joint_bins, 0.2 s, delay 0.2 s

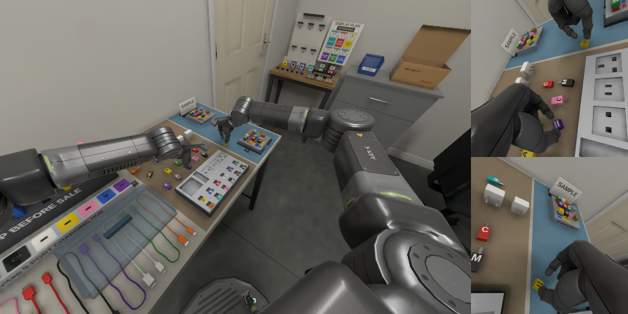R joints 93 49 -95 83 65 -52 41, 638 -289 38, 0 0 -100, 100 5 0, 9, tips 15 29 124, 16 64 126, 7 43 74, -10 40 66, -21 39 59. L joints 99 5 -107 79 62 -53 64, 569 -97 29, 0 0 -100, -91 40 0, 8, tips 15 -31 124, 16 -64 125, 7 -44 66, -10 -42 59, -22 -40 54. Torso joints 219. Base. Head -29 40. Camera 126 -43 506, 59 -36 -72, -47 -88 5

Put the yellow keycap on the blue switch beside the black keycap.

125 128 127 127 126 131 129 25 128 128 128 128 128 128 128 128 128 128 128 128 128 128 128 138 157 124 165 123 121 145 26 128 128 128 128 128 128 128 128 128 128 128 130 128 128 129 129 128 128 128 128 128
